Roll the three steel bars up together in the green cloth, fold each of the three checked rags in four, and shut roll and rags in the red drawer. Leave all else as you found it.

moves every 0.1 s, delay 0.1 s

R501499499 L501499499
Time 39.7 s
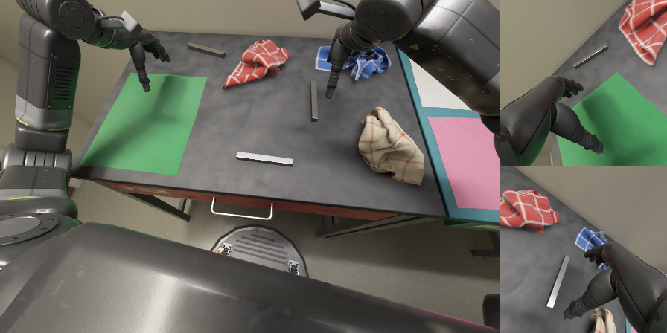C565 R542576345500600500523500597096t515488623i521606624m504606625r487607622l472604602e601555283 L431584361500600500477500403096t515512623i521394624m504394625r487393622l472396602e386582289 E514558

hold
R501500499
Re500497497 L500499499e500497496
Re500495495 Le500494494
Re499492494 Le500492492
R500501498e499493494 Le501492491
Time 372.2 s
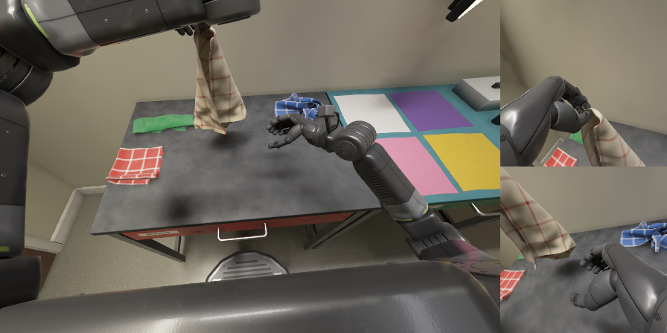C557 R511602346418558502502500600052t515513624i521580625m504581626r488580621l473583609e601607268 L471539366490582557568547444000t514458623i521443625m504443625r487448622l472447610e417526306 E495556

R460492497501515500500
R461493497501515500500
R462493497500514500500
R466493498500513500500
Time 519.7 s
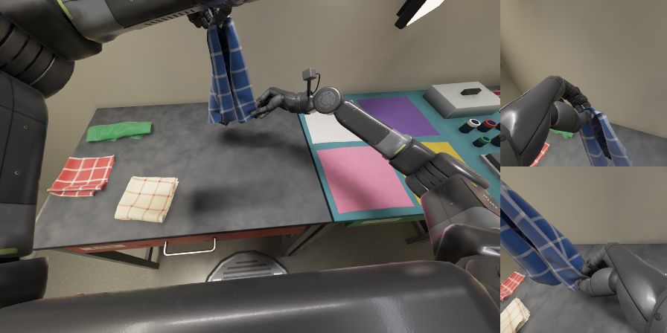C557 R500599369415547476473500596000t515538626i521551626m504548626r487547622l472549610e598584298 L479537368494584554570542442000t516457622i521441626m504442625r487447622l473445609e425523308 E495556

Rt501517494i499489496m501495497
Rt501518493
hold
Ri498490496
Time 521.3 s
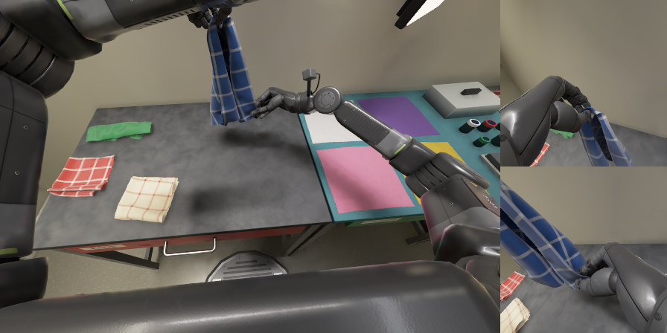C557 R500599369415547476473500596000t516539625i522550626m505547626r487547622l472549610e598584298 L479537368494584554570542442000t516457622i521441626m504442625r487447622l473445609e425523308 E495556

hold
hold
hold
hold
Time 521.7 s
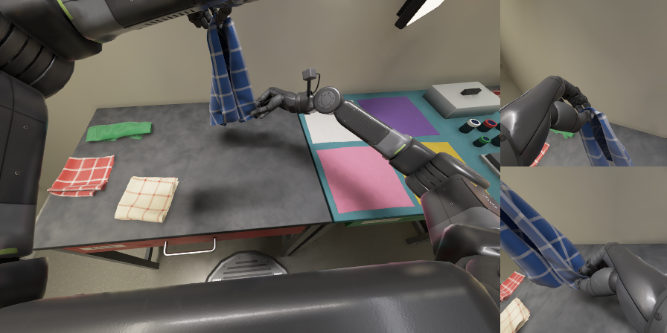C557 R500599369415547476473500596000t516539625i522550626m505547626r487547622l472549610e598584298 L479537368494584554570542442000t516457622i521441626m504442625r487447622l473445609e425523308 E495556

hold
R503494500501501497500 L495498498500502499500
R508489500502502495500 L490497497500504499500e484496495
R513482501504504491500 L484497497499507497500
R515479501505505489500e515473502 L481496496498509497500
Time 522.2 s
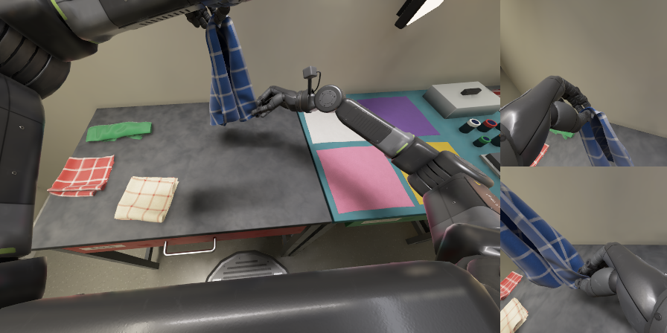C557 R501597369416549478474500597000t516539625i522550626m505547626r487547622l472549610e599582298 L478536368495584554569542441000t516457622i521441626m504442625r487447622l473445609e423523307 E495556

R516475502506505487500 L479497497498510496500
R516475502505505487500 L480497497498510496500
R515476502505505487500 L481499498498510496500
R515476502505505487500 L483499498498510496500
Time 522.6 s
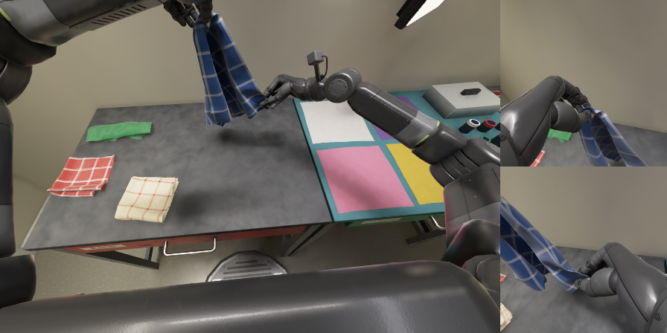C557 R508590371423563487480496598000t516539625i522550626m505547626r487547622l472549610e605572298 L472536368506585552563537432000t516457622i521441626m504442625r487447622l473445609e411524304 E495556

R514476501505505487500 L484501499498510496500
R513475500505505487500 L484502499498510497500
R512476500504505486500 L484506499498510497500
R511476500504505486500 L485508499498509497500
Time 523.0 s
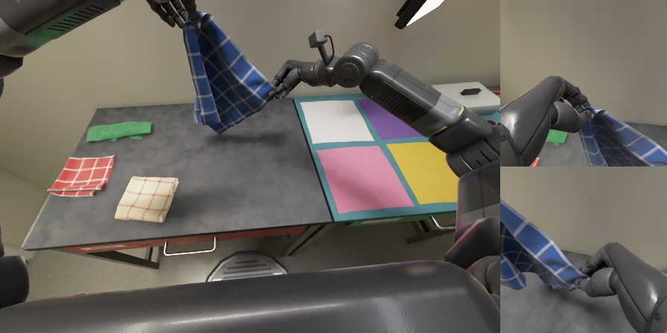C557 R514582372434575496486493599000t516539625i522550626m505547625r487547622l472549610e607565299 L466537367516586548555532423000t516457622i521442626m504442625r487447622l473445609e401528300 E495556

R509476500504506487500 L486511499498509496500
R508476500504506487500 L487512500498509496500e478513487
R507476500503506487500 L489513500498510497500e480511487
R506477499503505486500 L491514500497510497500
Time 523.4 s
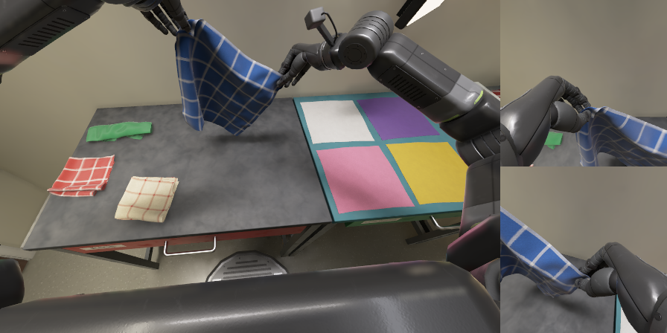C557 R518574373448585505492490599000t516539625i522550626m505547625r487547622l472549610e607559301 L462541367525587543547528416000t516457622i521442625m504442625r487447622l473445609e393534295 E495556

R505478499503506487500 L492515500497510497500
R504479499503506487500 L493516500497509497500
R504479500503506487500 L494517500497509497500
R503479500502506487500 L494518500497509497500
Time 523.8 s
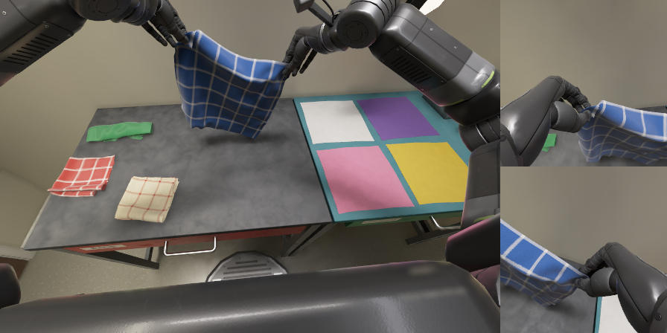C557 R521566373464593512498487599000t516539625i522550626m505547625r487547622l472549610e604552305 L459547368534587536537523410000t516457622i521442625m504442625r487447622l473445609e387538291 E495556

R502481500502506487500 L495519500497509498500
R501483500502506489500 L496517500498508498500
R500487499502504491500e489483507 L498514500499506498500
R500490499501503494500 L499510500499504498500
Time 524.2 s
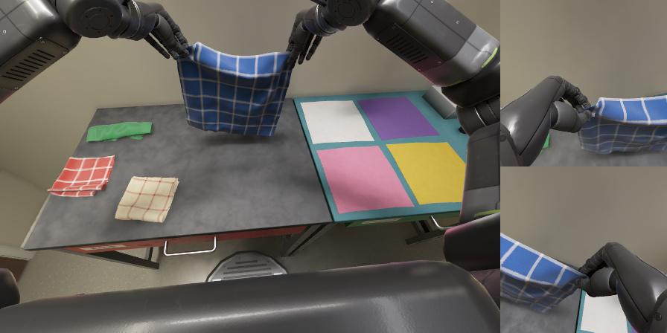C557 R523559374480597517503484599000t516539625i522551626m505547625r487547622l472549610e599545309 L457554368540587528526519405000t516457622i521442625m504442625r487447622l473445609e383544288 E495556

R500493499501502496500
L500501499500501500500
hold
hold
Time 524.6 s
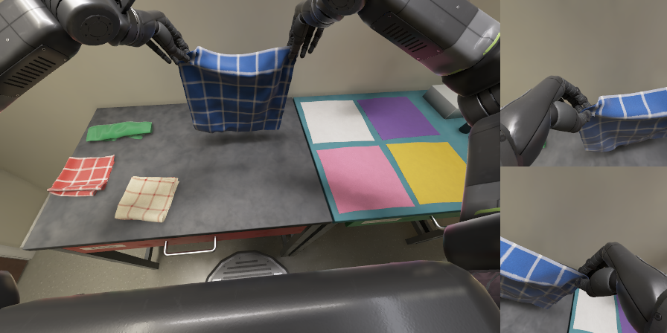C557 R523557374487597518505482598000t516539625i522551626m505547625r487547622l472549610e597541310 L457556368542587526523517404000t516457622i521442625m504442625r487447622l473445609e382545287 E495556

hold
hold
L501499499
hold
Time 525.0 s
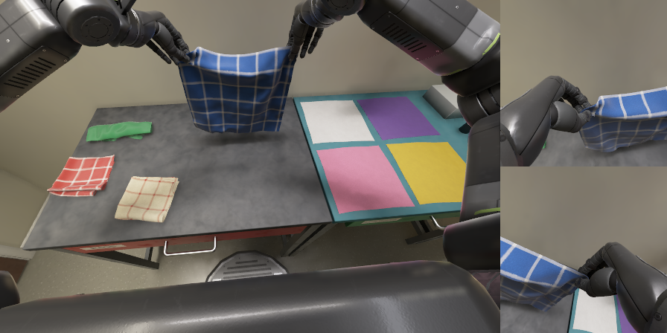C557 R523557374487597518505482598000t516539625i522551626m505547625r487547622l472549610e596541310 L457557368542587526523518404000t516457622i521442625m504442625r487447622l473445609e382546287 E495556

hold
L501499499
hold
hold
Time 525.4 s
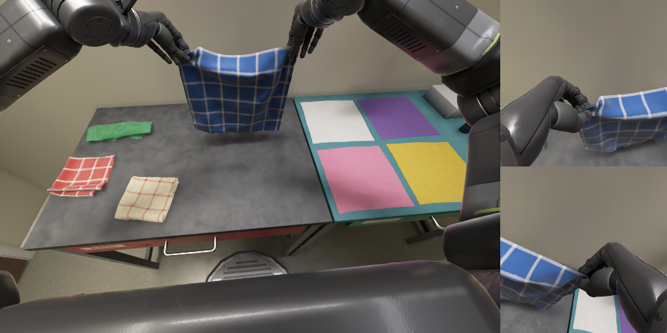C557 R523557374487597518505482598000t516539625i522551626m505547625r487547622l472549610e597541310 L457557368542587526523518404000t516457622i521442625m504442625r487447622l473445609e382546287 E495556

hold
hold
hold
hold
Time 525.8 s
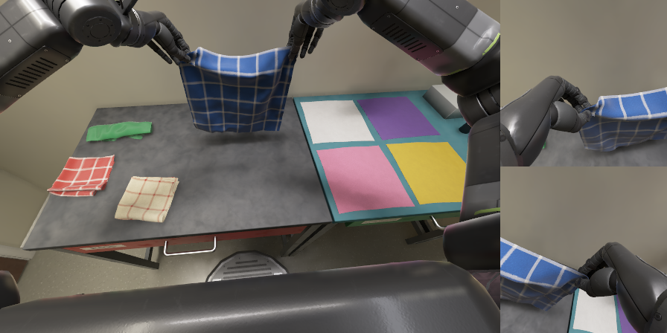C557 R523557374487597518505482598000t516539625i522551626m505547625r487547622l472549610e597541310 L458557368542587526523518404000t516457622i521442625m504442625r487447622l473445609e382546287 E495556

hold
hold
hold
hold
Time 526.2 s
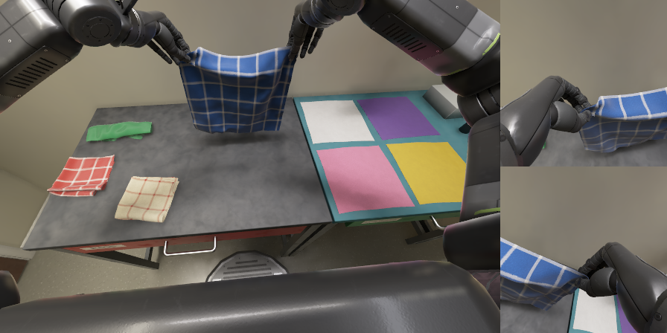C557 R523557374487597518505482598000t516539625i522551626m505547625r487547622l472549610e597541310 L458557368542587526523518404000t516457622i521442625m504442625r487447622l473445609e382546287 E495556

hold
hold
R501501507 L499501507500500501500
R502504515 L498504516
